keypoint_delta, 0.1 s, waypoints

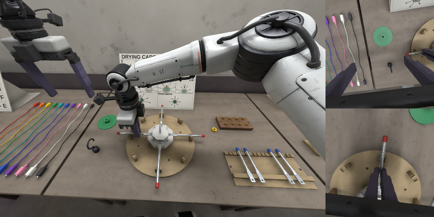R -108 398 268, 0 100 0, 4 0 100, 7. L -321 221 316, 0 100 0, 100 0 -4, 128. Base. Camera 1229, 0 68 73, 100 0 0

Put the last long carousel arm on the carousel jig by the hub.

R499499500500501486501501516 B500500499
